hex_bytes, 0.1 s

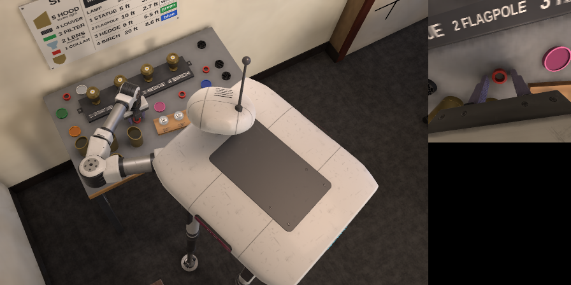R -255 1700 873, 0 100 0, 87 0 49, 48. Base. Camera 1719, 4 91 41, 100 -5 0

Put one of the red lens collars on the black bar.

8027FF807800800800C86800800800
